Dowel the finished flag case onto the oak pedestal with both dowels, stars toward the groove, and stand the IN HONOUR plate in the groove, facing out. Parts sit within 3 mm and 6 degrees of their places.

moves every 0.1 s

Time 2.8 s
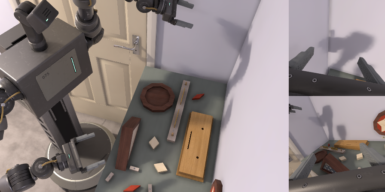C554 R455750362591507541540511409110e339777323 L554692490595529491487511401110e447635465

hold
Le497497506
Le494493515
Le491491522
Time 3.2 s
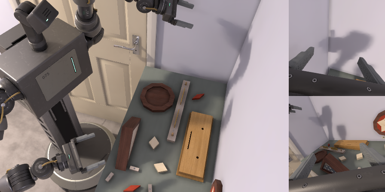C554 R455750362591507541540511409110e339777323 L554692490595529491487511401110e446634467

Le491491523
hold
hold
hold
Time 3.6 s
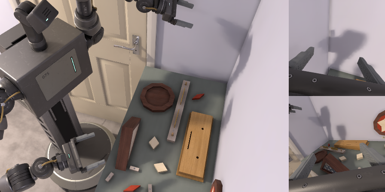C554 R455750362591507541540511409110e339777323 L554692490595529491487511401110e444632473

hold
B499500494
B497500482
B495500466
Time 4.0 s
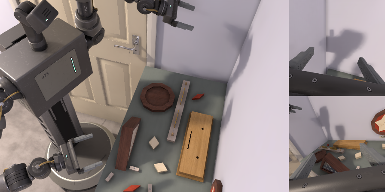C554 R452750360592507538537511408110e336777325 L555693485595529488484511402110e444632472

L498499499 B494500453
R497500499 L498499498 B492500442
L499499497 B491501434
B490501428
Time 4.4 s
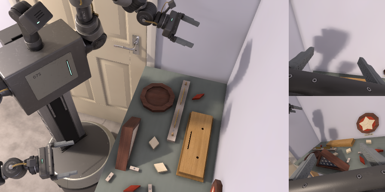C554 R429750352598507521520511403110e312777336 L553692455591529471467511406110e442632464

R499499500 B489501426
B489501425
B490501427
B491501433
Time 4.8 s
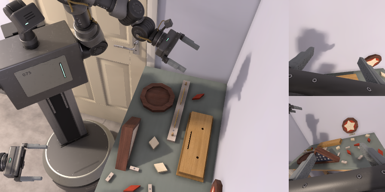C554 R401750347600507499498511401110e282777358 L544692421583529452447511416110e438632453

B491501442
B493500453
R502500501 B495500466
L502501502 B497500480
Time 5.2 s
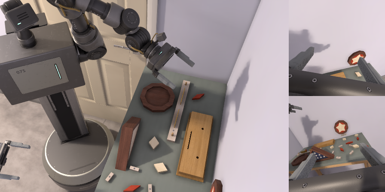C554 R384750348599507486485511402110e266777376 L536692403576529442437511423110e434632447

hold
R502500500 L502501501
hold
hold
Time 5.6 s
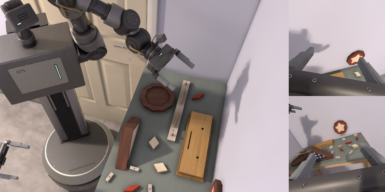C554 R384750348599507485485511402110e265777378 L536693402575529441436511424110e434632447

hold
hold
R500502500 L500502500
R500507500e500507500 L501508500e500507500
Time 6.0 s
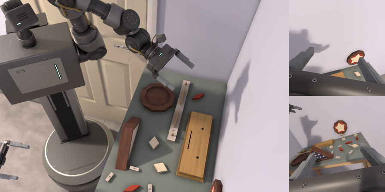C554 R384751348599507485485511402110e265777378 L536693402575529441436511424110e434632447

R500515500e500515499 L501515500e500515500
R500521500e500521500 L500521500e499522500
R500526500e500525502 L499525500e501523499
R500528500e500526503 L499527500e503523498
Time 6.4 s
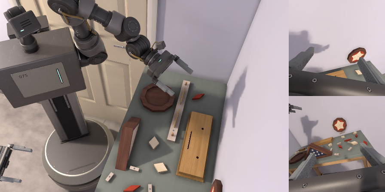C554 R384760348599507485485511402110e265785378 L536702402576529441436511424110e435639447

R500525500e500524502 L500525500e502522499
R501522500e500522500 L501523500e501522499
R500521500e500521499 L501522500e500522500
R500522500e500522499 L500522500e500523500
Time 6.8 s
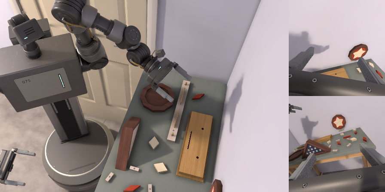C554 R384768348599507485485511402110e265794379 L536710402576529441436511424110e435648447

R500522500e500522499 L499522500e499523501
R500522500e500522500 L500522501e499522500
R500522500e500523500 L500523501e500522500
R500522500e500523500 L500522500e500522500
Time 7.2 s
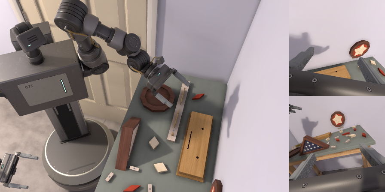C554 R384779348599507485485511402110e265804379 L536721402575529441436511424110e435658447

R500521500e500522500 L500521500e500522500
R500521500e500521499 L500521500e499522500
R500517501e500519497 L500518500e497522502
R500511501e500514496 L500511500e496517503
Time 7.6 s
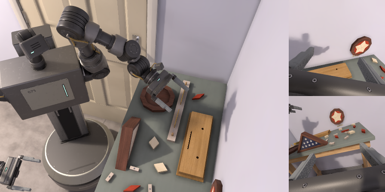C554 R384787348599507485485511402110e265812378 L536729402575529441436511424110e435667447

hold
R500500500
hold
hold
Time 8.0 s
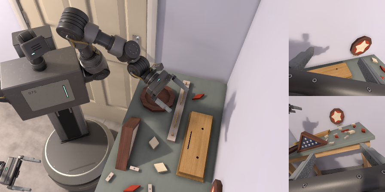C554 R384787348599507485485511402110e265814377 L536729402575529441436511424110e434669447

hold
L501508500502501502460e505501494
L502518500504503504460e512503488
L503533500506504507460e523506479
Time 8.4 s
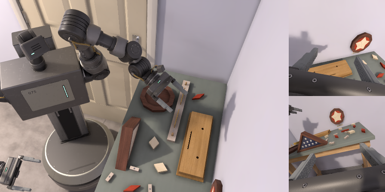C554 R384787348599507485485511402110e265814377 L536734402573534440434512426085e436669445

L504546500508506509460e532510472
L504555501510507511460e540513470
L503559503511507512460e546513479
L501561505511507513500
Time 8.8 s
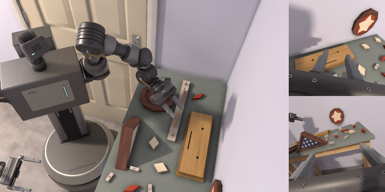C554 R384787347599507485485511402110e265814377 L537756403561553441426511434035e451674434

L499561507511506514500
L498561508511506514500
L497560509510506514500e546517494
L496556509509505513500e543518495
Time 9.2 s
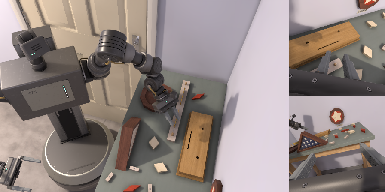C554 R384787347599507485485511402110e265814377 L537780406544571445419505441030e470680431

L495549509508504512500e536518494
L496536507506503509500
L497524505504502506500
L498512503
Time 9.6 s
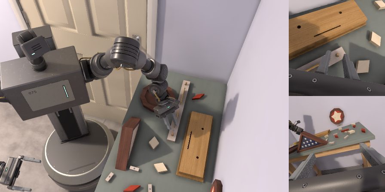C554 R384787348599507485485511402110e265814377 L535794409533580449417500445030e482686429

L499503501
hold
hold
hold
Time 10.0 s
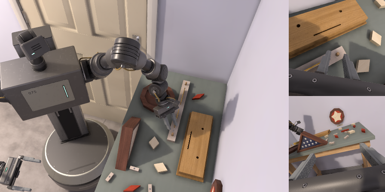C554 R384787348599507485485511402110e265814377 L535794409533580449417500445030e483687428

L501506496
L501512493500501500500
L502518491
L503521492500501500500
